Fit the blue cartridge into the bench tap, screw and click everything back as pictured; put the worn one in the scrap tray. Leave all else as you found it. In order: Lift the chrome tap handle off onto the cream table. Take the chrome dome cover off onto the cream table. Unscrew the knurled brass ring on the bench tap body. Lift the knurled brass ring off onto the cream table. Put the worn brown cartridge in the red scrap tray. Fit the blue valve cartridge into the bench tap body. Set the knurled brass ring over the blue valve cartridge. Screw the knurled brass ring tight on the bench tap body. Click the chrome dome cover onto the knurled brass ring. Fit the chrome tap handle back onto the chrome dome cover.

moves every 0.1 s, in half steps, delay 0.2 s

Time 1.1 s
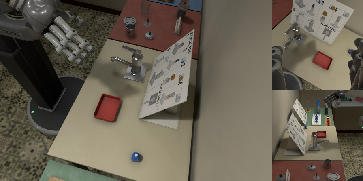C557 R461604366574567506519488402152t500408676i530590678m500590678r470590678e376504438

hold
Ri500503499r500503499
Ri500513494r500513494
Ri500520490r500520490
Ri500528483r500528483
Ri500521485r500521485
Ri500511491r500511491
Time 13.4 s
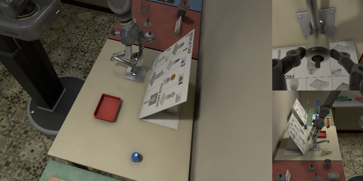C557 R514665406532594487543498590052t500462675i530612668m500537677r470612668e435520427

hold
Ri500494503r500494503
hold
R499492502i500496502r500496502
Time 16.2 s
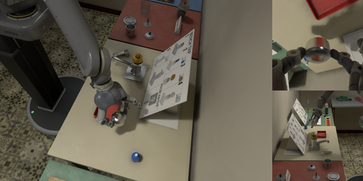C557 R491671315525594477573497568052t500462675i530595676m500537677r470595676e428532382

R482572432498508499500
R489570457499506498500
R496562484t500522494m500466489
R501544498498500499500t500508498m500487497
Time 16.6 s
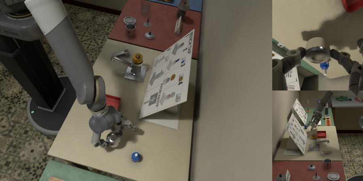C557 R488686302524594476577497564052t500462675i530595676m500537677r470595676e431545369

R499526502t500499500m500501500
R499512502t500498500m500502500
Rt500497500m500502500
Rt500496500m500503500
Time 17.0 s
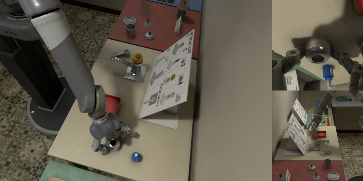C557 R488691302524594475577498564056t500460675i530595676m500540678r470595676e432549367

Rt500490500i500513493m500509500r500513493
Ri500517491r500517491
Ri500517490m500505500r500517490
Ri500516489r500516489
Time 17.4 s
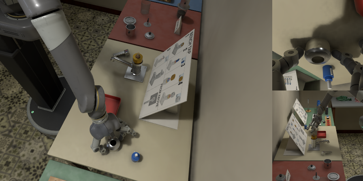C557 R488692302524594475577498564073t500452675i530608669m500547678r470608669e432549367

Ri500513490r500513490
Ri500510492r500510492
hold
R500498500
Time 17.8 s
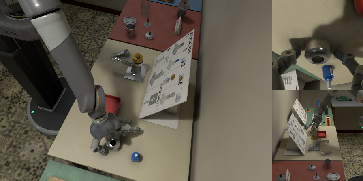C557 R488692302524594475577498564075t500450675i530622659m500548678r470622659e432549367

R500480500r500501499
R501458502
R503438511502504499500
R506428523505514497500t500503501m500497501
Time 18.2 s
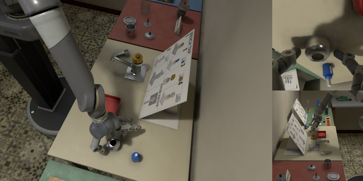C557 R488687302524594475577498564075t500450675i530624658m500548678r470624657e431546368

R512432545512538493500t500505501m500495501
R519442572520562489500m500495500
R522452581524578488500t500505500i500499501m500492499r500499501
R522458581526588489500t500502500i500501499m500499500r500500499
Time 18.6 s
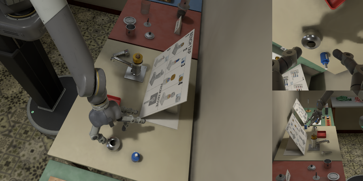C557 R491672312523594477591488540067t500453676i530624658m500544678r470625657e432535381

R523464579526590489500r500500499e542480593
R522468581524590488500r500501499e538484592
R524472584524592490500m500501500
R522472583523592492500
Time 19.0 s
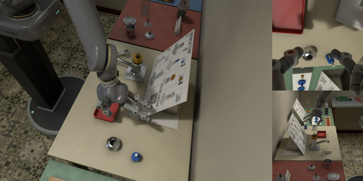C557 R495664330518597481593477470064t500455676i530623658m500542678r470624657e440529401

R522476583521592493500
R524476584521592493500
R523478586518592495500
R521480585518592497500
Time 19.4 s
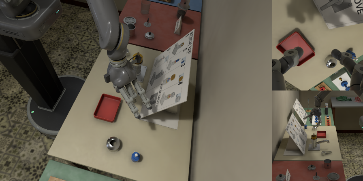C557 R501657352513598487538483409064t500455676i530623659m500543678r470625657e445528420

R523482586518592497500
R524482584515592498500
R523484586515594500500e517526586
R523486586514594502500
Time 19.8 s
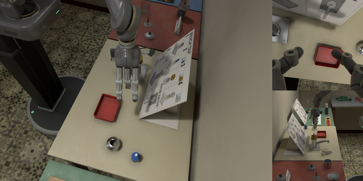C557 R505653371508599492467495406064t500455676i530623659m500543678r470625657e447530438

R523490586512592501500
R523492586510592503500
R524494590509588505500
R523500592509578505500
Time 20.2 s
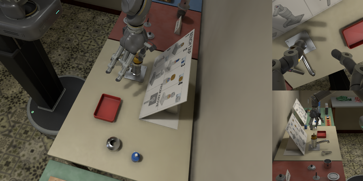C557 R511650390503600497413501451064t500455676i530623659m500543678r470625657e450537457

R520512576505554504500
R514526552501526502500
R509542527502508501500
R502552509
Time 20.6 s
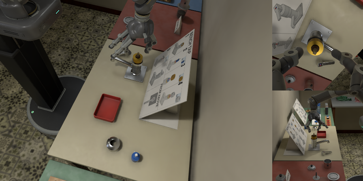C557 R514653405500600499401500483064t500455676i530623659m500543678r470625657e450545470

R498550499
R499540498500500500500
R500524500
hold
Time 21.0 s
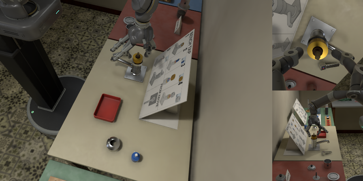C557 R514663406500600500401500484064t500455676i530623659m500543678r470625657e454550470

hold
hold
R500502500t500504500i500502498m500497500
Rt500512500m500488500
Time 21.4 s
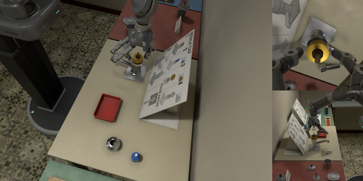C557 R514664406500600500401500484064t500455676i530623659m500543678r470625657e454550470

Rt500512500m500488500
Rt500504499i500502498m500495499r500499501
Rt500511497i500499500m500484495r500495505
R500502500t500518494i500496503m500472490r500493506
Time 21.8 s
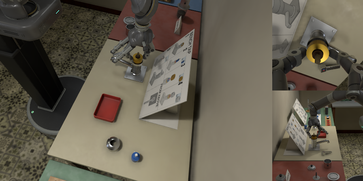C557 R514665406500600500401500484048t500464676i530622659m500534678r470625657e454550470

Rt500524492i500493505m500464486r500493506
Rt500524492i500494504m500464486r500492506
Rt500525492i500496503m500463486r500492506
R500498500500492500500r500492506
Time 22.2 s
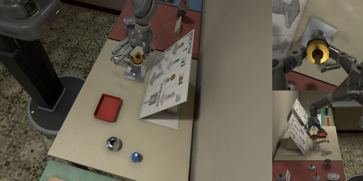C557 R514665406500600500401500484044t500466675i530608670m500532677r470615665e455551470

R500498500500452500500i500501499r500492505e496482484
R500498500500408500500t500524493m500464487r500492505
R501498498501390498500
R501498498502388499500t500523493r500493504
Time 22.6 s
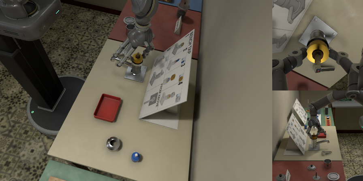C557 R515665406500600500420500440044t500466675i530605672m500533677r470606671e454546466

R500498500500388500500
R500498500500388500500t500522493i500504497m500466488
R500498500500388500500r500497501e489472453
R500498500500388500500
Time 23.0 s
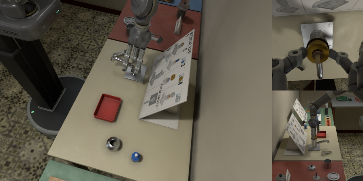C557 R514665406500600500484500401044t500466675i530603673m500533677r470600674e451537455

R500498500500388500500m500467488r500497501
R500498500502388501500r500496501
R500496500502388501500
R500496500502388501500
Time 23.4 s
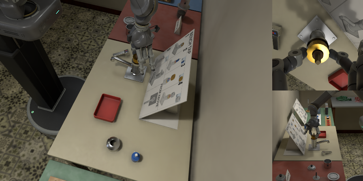C557 R514665406500600500565500424044t500466675i530602674m500533677r470596676e449532444

R500496500500388500500e493488460
R500496500500388500500
R500496500500388500500
R500496500502388501500
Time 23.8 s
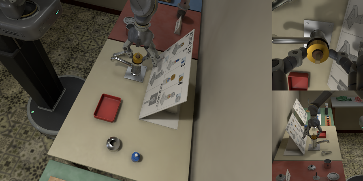C557 R514665406500600500600500502044t500466675i530601674m500533677r470594676e447529434

R500496500501388502500
R500496500500388500500
R500496500500388500500e492496469
R500496500500388500500t500521494
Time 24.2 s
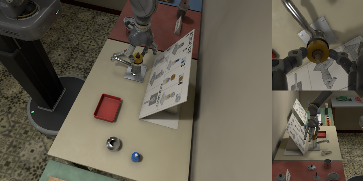C557 R514665406500600500554500584044t500466675i530601674m500533677r470594676e445528424

R500496500500388500500
R500496500500388500500
R500496500500388500500m500468489
R500494500500396500500
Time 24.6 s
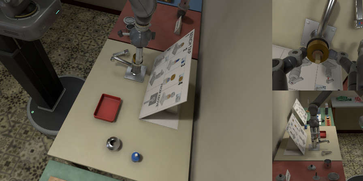C557 R515664406500600500480500598044t500465675i530601674m500532677r470594676e443528416

R500494500500436500500
hold
hold
hold
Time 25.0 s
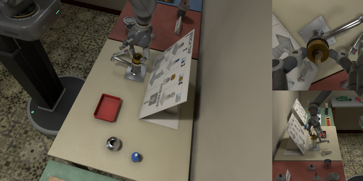C557 R515664406500600500435500576044t500466675i530601674m500533678r470594676e442528411

R500498500t500510498i500503498m500484496
R500500500t500500499i500501500m500499500
Rt500498500m500501500
R498500499500508500500t500497500m500502500
R498500499500546500500t500497500m500503500
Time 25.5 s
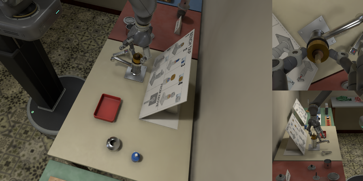C557 R515664406500600500436500577048t500464676i530601675m500535678r470594676e442528411

R499502502500588500500t500494500i500507496m500505500r500509496e506498537
R499502502500610500500t500495500i500513491r500519490
R500500500498614499500i500511492
R499500498500614500500i500510492m500501500r500516489
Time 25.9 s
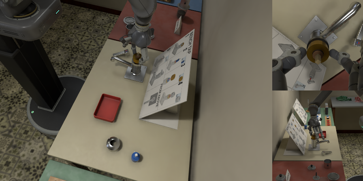C557 R515665406500600501477500597055t500460676i530605672m500538678r470599674e443528417

R498500499500614500500i500512491r500513490
R500500500499614502500i500510492r500511492
R499500502500614500500i500507494
R500500500500614500500r500503498e510506546
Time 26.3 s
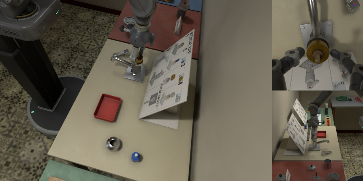C557 R514665406500600500561500579059t500458675i530620661m500540678r470620661e445528426

R498498499500614500500
R499500502500614500500
R500502500500614500500
R501500498500614500500
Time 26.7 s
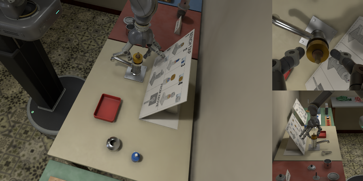C557 R514664406500600500600500501059t500458675i530624657m500540678r470624657e447529436

R500498500500614500500r500501499
R499500502500614500500e512520551
R500500500500614500500
R500500500500612500500
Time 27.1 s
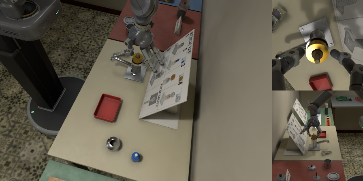C557 R514664406500600500563500423059t500458675i530624657m500540678r470624658e449533446

R500500500500612500500r500502498
R500500500500614500500
R500502500500614500500e513538556
R500502500499614502500
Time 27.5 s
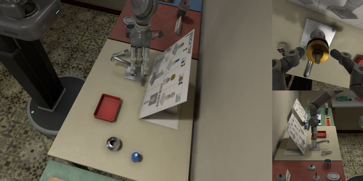C557 R514664406500600500480500402059t500458676i530624657m500540678r470623659e451538456

R500500500499612502500t500503500m500497500r500502498
R500500500498602499500t500510500m500490500
R498500499498588499500t500506499i500498502m500491498r500501499
R500500500500554500500t500501500i500501500m500498500r500502498
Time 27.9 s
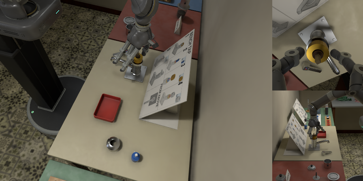C557 R515664406500600500412500453056t500459676i530624657m500539678r470622659e454548468

Rt500503500i500500501m500494499
Rt500514497i500496504m500478494r500499500
R500500500500494500500t500524493i500493506m500464487r500496503
R500500500500456500500t500526491i500493506m500460484r500494505
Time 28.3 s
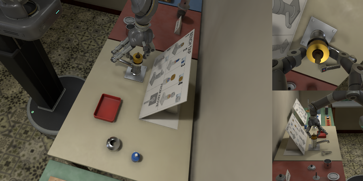C557 R514664406500600500401500484046t500464675i530623658m500533678r470620661e455551471

R500500500500410500500i500492506r500495504
R500498500500390500500t500524493i500492506m500462486r500496503
R500498500500386500500t500523493i500492506m500464486r500496503
R500498500500388500500t500522493i500492505m500465487
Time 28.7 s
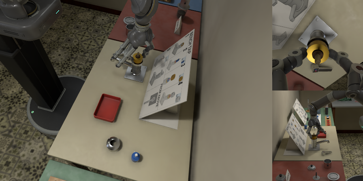C557 R515665406500600500418500442044t500466675i530615665m500532677r470613667e453544464

R498498499502388501500i500494504r500497502e489468453
R500498500502388501500m500466488
R500498500500388500500i500496502
R500498500501388498500
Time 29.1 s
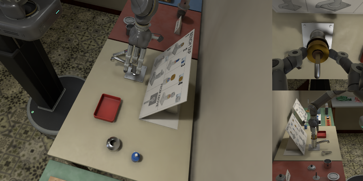C557 R515664406499600500503500400044t500466675i530606671m500533678r470608670e451536453

R500498500502388501500
R500498500502388501500t500521494i500496502r500499500
R500498500500388500500
R500496500500388500500i500496502r500498501e491486460
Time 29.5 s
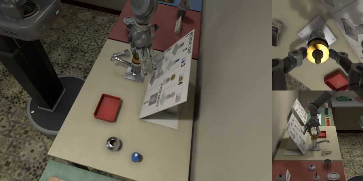C557 R514664406500600500579500439044t500466675i530602673m500533678r470607671e448531442

R500498500502388501500i500497501m500467488r500495503
R500498500502388501500i500497501r500494503
R500496500500388500500t500521494i500497501r500496502
R500496500500388500500i500497501r500497501
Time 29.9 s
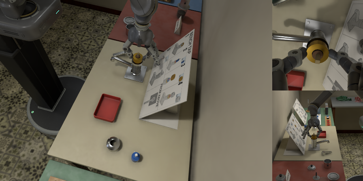C557 R514664406500600500599500511044t500465675i530598675m500532678r470604672e446528432

R500496500500390500500m500468489r500496502e493496467
R500496500500390500500
R500496500500388500500r500496502
R500496500500388500500
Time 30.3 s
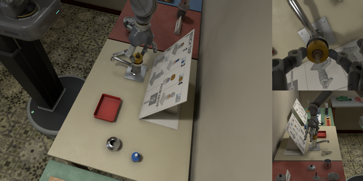C557 R514664406500600500547500589044t500465675i530594676m500532678r470598675e444527424

R500496500500388500500
R500496500500388500500
R500496500500394500500t500520494m500470489r500499500
R500496500500432500500e496500484
